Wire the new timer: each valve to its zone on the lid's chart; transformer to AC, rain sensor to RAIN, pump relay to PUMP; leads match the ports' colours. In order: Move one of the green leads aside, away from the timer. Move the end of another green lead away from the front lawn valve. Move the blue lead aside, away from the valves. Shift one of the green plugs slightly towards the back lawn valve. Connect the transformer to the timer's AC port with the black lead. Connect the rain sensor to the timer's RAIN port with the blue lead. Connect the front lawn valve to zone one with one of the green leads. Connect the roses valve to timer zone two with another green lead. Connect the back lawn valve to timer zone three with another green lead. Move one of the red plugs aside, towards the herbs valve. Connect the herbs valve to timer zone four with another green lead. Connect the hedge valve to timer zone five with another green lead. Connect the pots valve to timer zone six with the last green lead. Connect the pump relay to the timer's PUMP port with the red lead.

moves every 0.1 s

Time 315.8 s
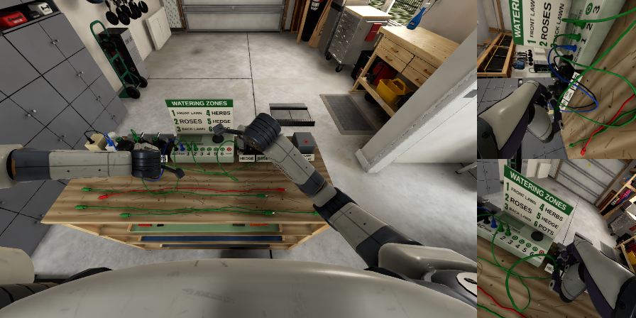C554 R499616346478598503498497600003t517534606i519559608m507545562r490543555l478542551e572616289 L409628335434575500501500400002t518465607i518441609m507455562r490457556l478458551e373554279 E500553

R449506512500500518500t503521488i505480485e486497507 L472498500500501498500
R450508514500500518500t503523485i504478482e477505500 L472498500
R451511517499500518500t504526483i505476480e472509494 L472498500500500499500
R453515521499501518500t505528480i507474477e473509492 L472498500
R457519524500501517500e475507493 L473499500
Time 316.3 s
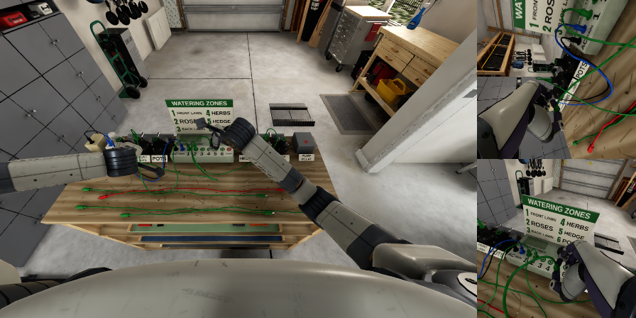C554 R475619352452588501499498600002t517535606i519559608m507545562r490543555l478542551e561617289 L396627335436577500500500400002t518465607i518441609m507455562r490457556l478458551e366553264 E500553

R463525529501501514500 L476500499
R471528532500500510500 L478500500
R481529531500500505500e485493506 L481500500
R489528528e494488513 L483500500
R496524523e498488512 L486500500
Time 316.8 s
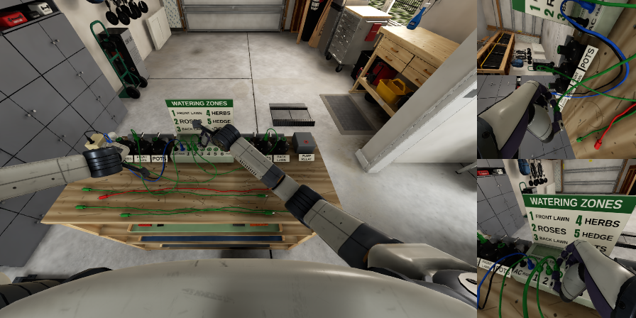C554 R458633368437578501500498600002t517535606i518559608m507545562r490543555l478542551e552616291 L384627335436577500500500400002t518465607i518441609m507455562r490457556l478458551e363554255 E500553

R499519518e500490510 L488499500
R501510510e501494506
Rt503525483i506476481e502498503 L498500499
R501500500t503521486i505479484m500500498r499501499l500501499
Rt502517490i504482488m500501498r500501498
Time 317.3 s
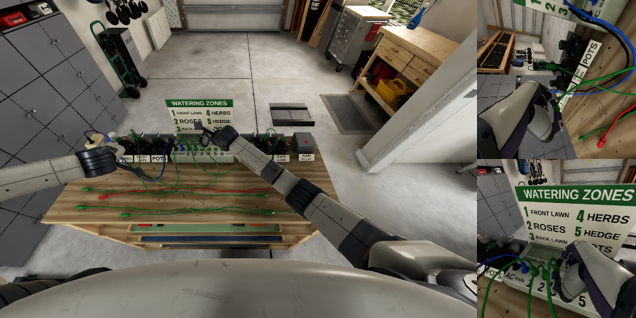C554 R458638373437578502500498600002t517535607i518559608m507545562r490543555l478542550e552613294 L381626335436577500500500400002t518465607i518441609m507455562r490457556l478458551e362554253 E500553

Rt501513493i503486491r500501499
Rm500500501l500499500
hold
R500501500
R500507499r500500501l501500501
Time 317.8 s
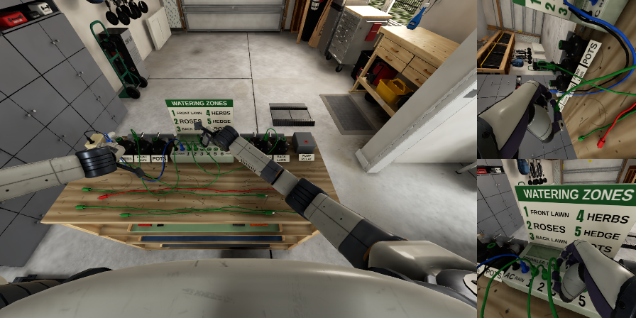C554 R458638373437578502500498600003t517534607i518559608m507546562r490544554l477542550e552613294 L381627335436577500500500400002t518465607i518441609m507455562r490457556l478458551e362554253 E500553

R499514498
R499514499499501500500e500500499
R499509501e502497503
R500505502500500500500e503495505
R500505501e503496505
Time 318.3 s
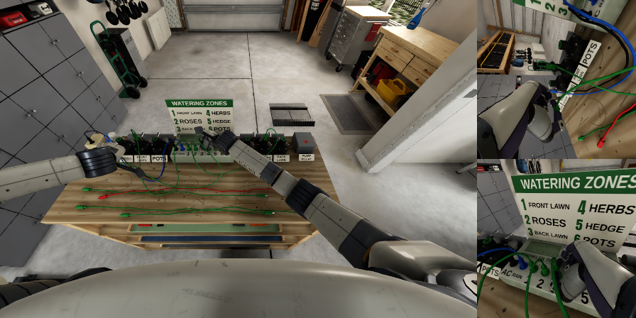C554 R457643373437578502501499600003t517534606i518559608m507546562r490544555l478542551e552613294 L381627335436577500500500400002t518465607i518441609m507455562r490457556l478458551e362554253 E500553

R500503501
R500503502
R500504501
R500505501t501515492i503485490m500499501r500499500
R501505500t502518489i504483488
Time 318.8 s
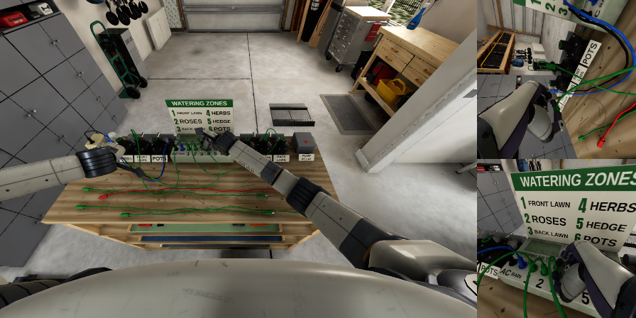C553 R457645373437578502500498600003t518534607i519558608m507545562r490544556l478542551e552612295 L381627335436577500500500400002t518465607i518441609m507455562r490457556l478458551e362554253 E500553

Rt502521486i504480485
Rt503524484i505478484
Rt503527481i505476481
Rt504529478i506474478
hold
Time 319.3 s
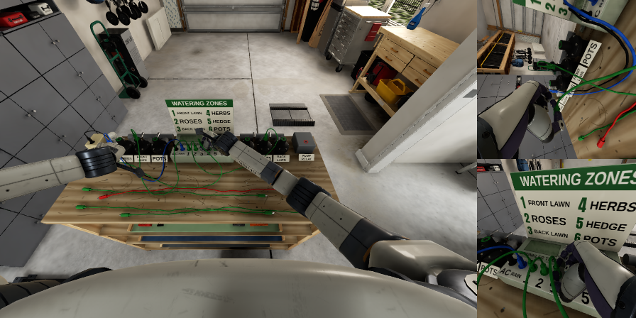C553 R457645373437578502500498600002t518534607i519558607m507545563r490543556l478542551e552612295 L381627335436577500500500400002t518465607i518441609m507455562r490457556l478458551e362554253 E500553

hold
R501505501
R501507500
R501509500
R501510500
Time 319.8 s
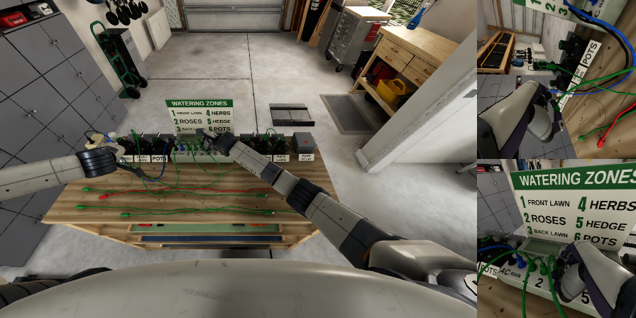C553 R457645373437577502500498600002t519534607i519559607m507545563r490543556l478542551e552612295 L381626335436577500500500400002t518465607i518441609m507455562r490457556l478458551e362554253 E500553

hold
Rt501523485i504479486
R500507500t500509495i501492496
R500505500t500499500i500501500
Rt500497500i500503500
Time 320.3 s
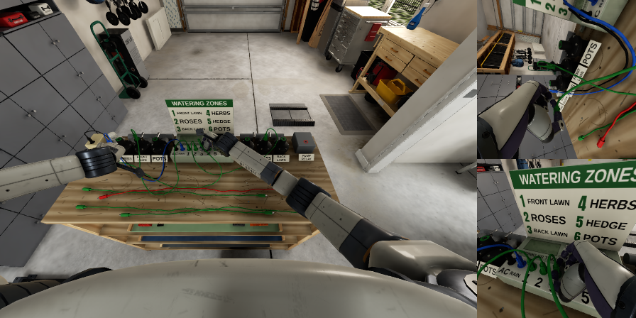C553 R457646373437578502500498600002t520534607i519559607m507545563r490543556l478542551e552613295 L381627335436577500500500400002t518465607i518441609m507455562r490457556l478458551e362554253 E500553

R500503500499500498500t499496501i500504500
R499499499500500492500t500497500e497491508
R498494499500500485500t500498500m500500501r500500501l500499501e495479518
R498492500500500481500t499500499m500499505r500498504l500498503e492469525
R499492500499500480500i499500501m500499506r500499504l501497504e489464527
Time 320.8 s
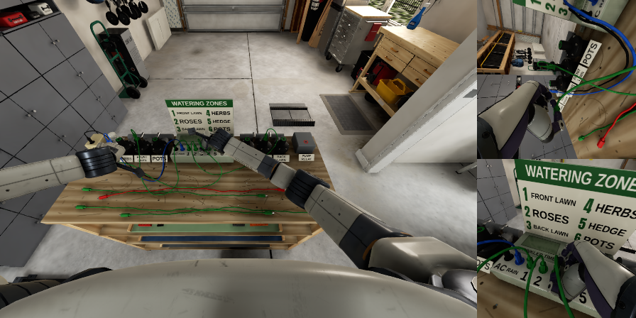C554 R458646373452587501500498600008t519530607i519563607m507544564r490542557l478541552e550606300 L381627335436577500500500400002t518465607i518441609m507455562r490457556l478458551e362554253 E500553

R499492500499500479500m500500506r500498507l501498505e485461525
R499491500499500479500t499500500m499500506r500499505e481460522
R498491500499500480500t499500500m499500505r500500504e476460518
R498491501499500481500m500499503r500500502l500500502e474466511
R499493501500500488500m500500502r500500502
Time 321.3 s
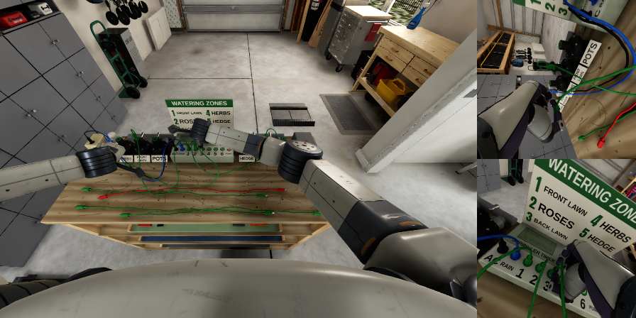C554 R458642373482598500500500600007t518531606i518563608m506544573r490541564l479539557e540586310 L381627335436577500500500400002t518465607i518441609m507455562r490457556l478458551e362554253 E500553

R500497500500500495500l500500502 Lt500484490
hold
hold
hold
hold
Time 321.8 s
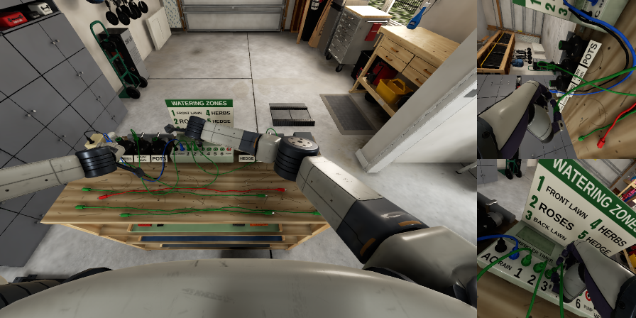C554 R458641373489599500500500600007t518531606i518563608m506543574r490541566l478539559e538585310 L381626335436577500500500400002t517465607i518441609m507455562r490457556l478458551e362554253 E500553

R498501499
Rt500505500i501495500
R498500500
Ri501495500
Rt500502500
